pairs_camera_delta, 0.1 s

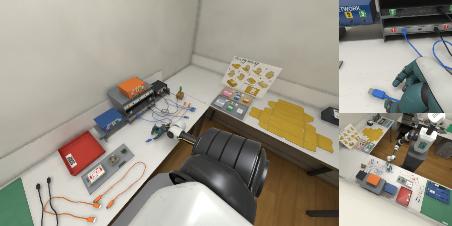R -112 160 804, -54 75 37, -50 -64 58, 16, tips 15 25 125, 15 68 125, 7 44 74, -10 40 66, -22 39 59. Base. Head -50 48. Camera 748, 0 -67 -75

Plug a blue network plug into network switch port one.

position x=-18 y=+16 z=+3 rotation rx=+0.0 ry=+2.0 rz=+2.3 grip=-1 thumb thumb_x=+0 thumb_y=-1 thumb_z=+0 index index_x=+0 index_y=+0 index_z=+0 middle middle_x=+0 middle_y=-1 middle_z=+0 ring ring_x=+0 ring_y=+0 ring_z=-1 little little_x=+0 little_y=+0 little_z=+0 | base forward=+0 left=+0 turn_left=+0.0 | head pan=+0.2 tilt=+0.0
